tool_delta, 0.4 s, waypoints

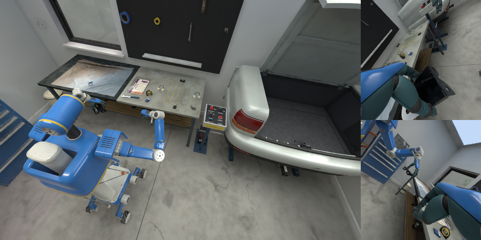R -264 1042 837, -36 91 22, -78 -42 47, 0, tips 15 37 124, 16 57 126, 7 45 63. L -701 1062 937, -7 100 -5, -83 -9 -55, 81, tips 15 -1 125, 21 -98 125, 4 -97 125. Base. Camera 1705, 6 78 62, 100 -8 0

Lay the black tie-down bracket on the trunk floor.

R500500500500499501500t500508497i501492497m500500500 L500500498501500500485t502460496i499529500m500517499 B460430498
